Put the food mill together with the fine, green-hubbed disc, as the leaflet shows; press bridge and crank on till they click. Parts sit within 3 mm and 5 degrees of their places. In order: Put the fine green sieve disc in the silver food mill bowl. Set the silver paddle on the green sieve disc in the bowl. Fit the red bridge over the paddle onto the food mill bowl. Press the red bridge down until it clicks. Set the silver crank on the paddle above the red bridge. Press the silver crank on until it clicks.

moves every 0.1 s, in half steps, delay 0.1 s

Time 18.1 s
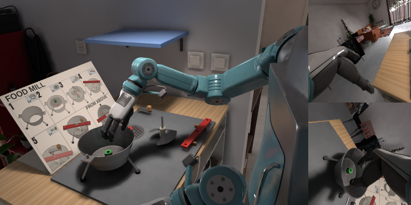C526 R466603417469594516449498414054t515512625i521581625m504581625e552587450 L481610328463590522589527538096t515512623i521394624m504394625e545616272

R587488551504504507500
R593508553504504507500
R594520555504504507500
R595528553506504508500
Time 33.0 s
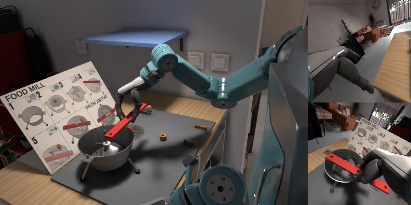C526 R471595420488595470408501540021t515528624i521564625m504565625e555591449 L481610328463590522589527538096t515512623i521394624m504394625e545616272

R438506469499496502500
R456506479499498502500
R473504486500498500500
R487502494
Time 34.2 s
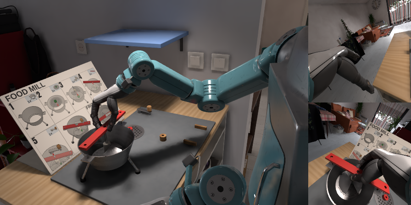C526 R456597413488595470407499536021t515528624i521564625m504565625e544589441 L481610328463590522589527538096t515512623i521394624m504394625e545616272

R499512502
R500512500
R500512500
R500500500
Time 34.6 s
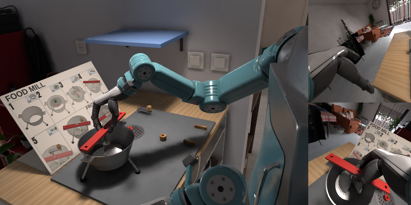C526 R456599413487594470407499536021t515528624i521564625m504564625e545590441 L481610328463590522589527538096t515512623i521394624m504394625e545616272

hold
hold
hold
hold
hold
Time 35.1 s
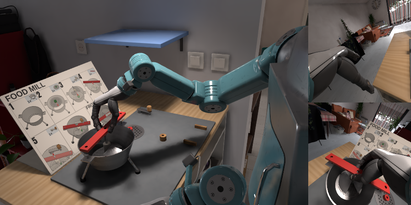C526 R456599413487594470407499536021t515528624i521564625m504564625e545590441 L481610328463590522589527538096t515512623i521394624m504394625e545616272

hold
R502502501
R500504500499498498500
R500508500
R500512500
R500516500
R500500500
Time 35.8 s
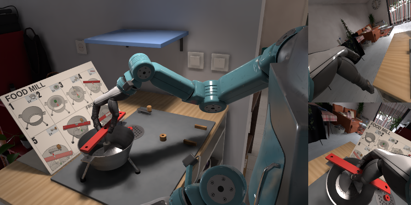C526 R456599413488594469406500535021t515528624i521564625m504564625e545590441 L481610328463590522589527538096t515512623i521394624m504394625e545616272

hold
R500498500
hold
hold
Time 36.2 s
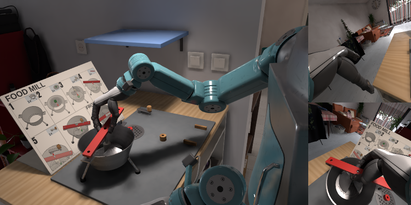C526 R456599413489594469406500535020t514529624i521564625m504563625e545590441 L481610328463590522589527538096t515512623i521394624m504394625e545616272

hold
R501502502
R501504502
R500506500
R500508500
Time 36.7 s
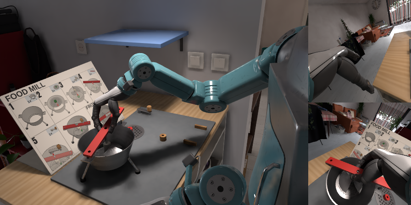C526 R456599413488594469406500535020t514529624i521564625m504563625e545590441 L481610328463590522589527538096t515512623i521394624m504394625e545616272

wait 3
R500504500
hold
R498504499
R499502502
R501502502
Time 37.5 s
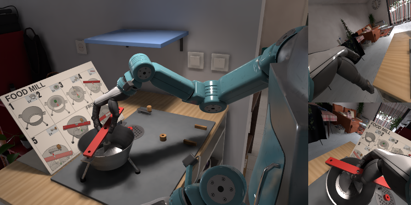C526 R456599413488594469406500535020t514529624i521564625m504563625e545590441 L481610328463590522589527538096t515512623i521394624m504394625e545616272

R502500501
R502500499
R502500499
R501504498
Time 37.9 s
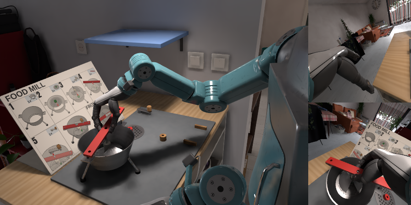C526 R456599413489594469406500535020t514529624i521564625m504563625e545590441 L481610328463590522589527538096t515512623i521394624m504394625e545616272

hold
R500506500
R500506500
hold
R500504500
R499502498
hold
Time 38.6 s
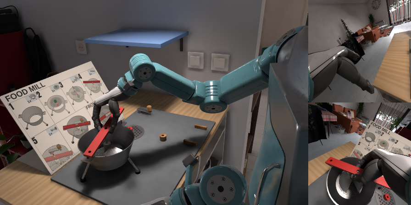C526 R456599413488594469406500535020t514529624i521564625m504563625e545590441 L481610328463590522589527538096t515512623i521394624m504394625e545616272

R499502498
R496500499
R498502501
R498504499
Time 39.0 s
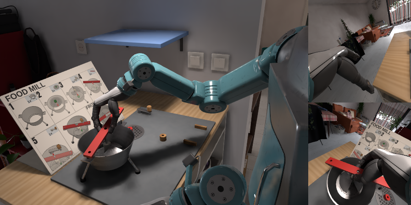C526 R456599413489594469406500535020t514529624i521564625m504563625e545590441 L481610328463590522589527538096t515512623i521394624m504394625e545616272

R500506500
Rt504515496
hold
R500504500
R497502503
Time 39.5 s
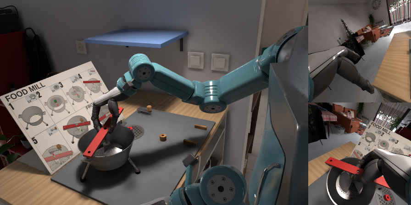C526 R456599413488594469406500535020t515529624i521564625m504563625e545590441 L481610328463590522589527538096t515512623i521394624m504394625e545616272

hold
R499500502
R501500502
hold
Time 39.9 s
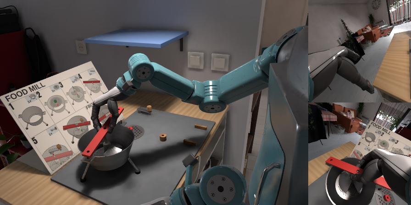C526 R456599413489594469406500535020t515529624i521564625m504563625e544590441 L481610328463590522589527538096t515512623i521394624m504394625e545616272

R501498502
hold
R502502501
R500504500
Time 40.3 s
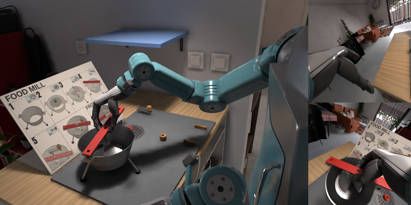C526 R456599414489594469406500535020t515529624i521564625m504563625e545590441 L481610328463590522589527538096t515512623i521394624m504394625e545616272

R500506500
R500508500
hold
Rt501515496m500497499
